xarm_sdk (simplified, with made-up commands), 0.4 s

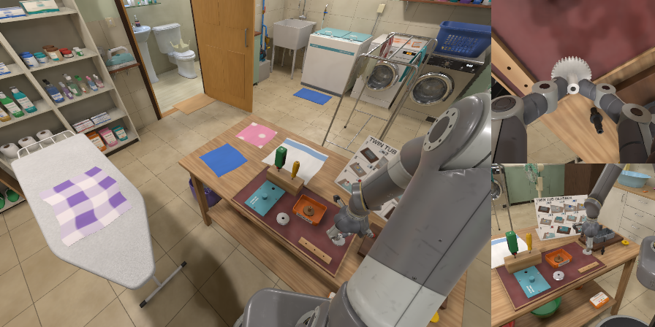R 438 -154 896, 2 -6 -100, 40 -92 6, 9, tips 0 -18 175, 30 111 167, 0 15 177, -30 110 169. Base. Camera 20 169 1680, 69 11 -72, 16 -99 0
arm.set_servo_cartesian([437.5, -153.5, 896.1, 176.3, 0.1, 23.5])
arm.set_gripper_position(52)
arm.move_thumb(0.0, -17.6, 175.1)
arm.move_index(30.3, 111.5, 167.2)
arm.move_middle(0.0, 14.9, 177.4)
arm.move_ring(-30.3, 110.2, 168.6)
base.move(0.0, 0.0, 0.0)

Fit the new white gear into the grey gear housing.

arm.set_servo_cartesian([422.6, -240.1, 935.6, 176.5, 0.3, 23.4])
arm.set_gripper_position(0)
arm.move_thumb(0.0, -11.9, 172.7)
arm.move_index(30.3, 98.5, 174.6)
arm.move_middle(0.0, 5.1, 173.2)
arm.move_ring(-30.3, 100.4, 174.0)
base.move(0.1, 0.0, 0.0)
